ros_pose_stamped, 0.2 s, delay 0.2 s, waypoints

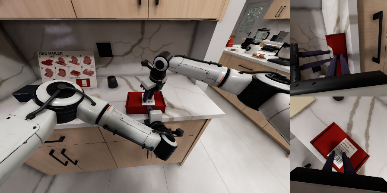R 607 -58 1001, 30 20 -93, 57 -82 1, 30. L 538 -63 971, 94 6 -34, -34 1 -94, 14. Base. Head -5 37. Camera 156 -7 1359, 80 -7 -60, -8 -100 0
right_pose: {position: {x: 0.6073, y: -0.0578, z: 1.0009}, orientation: {x: -0.939, y: -0.293, z: -0.176, w: 0.050}}
right_gripper: {position: 0.0305}
left_pose: {position: {x: 0.5385, y: -0.0626, z: 0.9715}, orientation: {x: -0.589, y: 0.570, z: -0.387, w: 0.422}}
left_gripper: {position: 0.0139}
base: {forward: 0.0000, left: 0.0000, turn_left: 0.000}
head: {pan: -0.083, tilt: 0.648}

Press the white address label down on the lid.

right_pose: {position: {x: 0.6024, y: -0.0574, z: 1.0059}, orientation: {x: -0.941, y: -0.292, z: -0.165, w: 0.053}}
right_gripper: {position: 0.0301}
left_pose: {position: {x: 0.5339, y: -0.0572, z: 0.9815}, orientation: {x: -0.590, y: 0.570, z: -0.386, w: 0.422}}
left_gripper: {position: 0.0179}
head: {pan: -0.076, tilt: 0.647}
